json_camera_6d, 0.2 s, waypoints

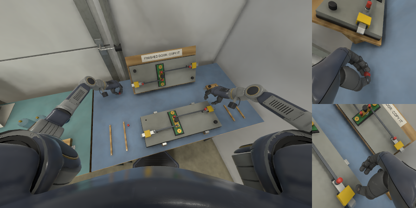R 346 -24 681, -5 45 89, -63 -70 32, 34, tips 15 22 124, 24 71 125, 7 71 126, -10 40 66, -21 40 59. L -278 -87 801, 6 44 89, -70 66 -28, 6, tips 15 -34 124, 24 -56 125, 7 -54 125, -10 -41 59, -22 -41 53. Base. Head 0 60. Camera 691, 0 -50 -87
{"right": {"position": [0.346, -0.024, 0.681], "rotation": [-0.771, 0.551, -0.319, -0.635, -0.703, 0.321], "gripper": 0.034, "thumb": [0.015, 0.022, 0.124], "index": [0.024, 0.071, 0.125], "middle": [0.007, 0.071, 0.126], "ring": [-0.010, 0.040, 0.066], "little": [-0.021, 0.040, 0.059]}, "left": {"position": [-0.278, -0.087, 0.801], "rotation": [0.709, 0.611, -0.351, -0.702, 0.656, -0.278], "gripper": 0.006, "thumb": [0.015, -0.034, 0.124], "index": [0.024, -0.056, 0.125], "middle": [0.007, -0.054, 0.125], "ring": [-0.010, -0.041, 0.059], "little": [-0.022, -0.041, 0.053]}, "base": [0.000, 0.000, 0.000], "head": [0.001, 1.049]}

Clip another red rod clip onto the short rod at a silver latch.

{"right": {"position": [0.367, -0.066, 0.703], "rotation": [-0.834, 0.476, -0.281, -0.551, -0.748, 0.370], "gripper": 0.034, "thumb": [0.015, 0.022, 0.124], "index": [0.024, 0.071, 0.125], "middle": [0.007, 0.071, 0.126], "ring": [-0.010, 0.040, 0.065], "little": [-0.021, 0.040, 0.059]}, "left": {"position": [-0.275, -0.099, 0.776], "rotation": [0.710, 0.610, -0.352, -0.702, 0.656, -0.278], "gripper": 0.000, "thumb": [0.016, -0.040, 0.123], "index": [0.023, -0.052, 0.124], "middle": [0.006, -0.051, 0.124], "ring": [-0.010, -0.042, 0.058], "little": [-0.022, -0.042, 0.053]}, "base": [0.000, 0.000, 0.000], "head": [0.002, 1.047]}
